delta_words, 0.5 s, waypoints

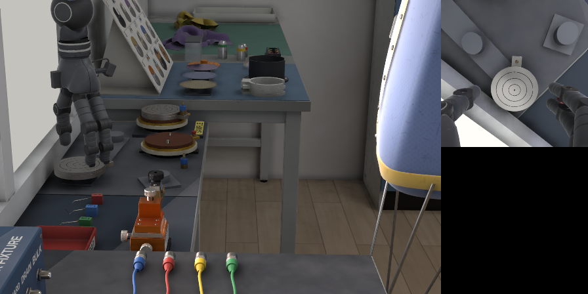R -270 436 1377, 1 100 1, 60 0 -80, 117, tips 0 -71 177, 15 69 179, -15 69 178. Camera 512, 0 30 95, 100 -1 0

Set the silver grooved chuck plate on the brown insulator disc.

R left 3 down 4 near 4 tipaway 0 close 1t500501500i500500500m500500500
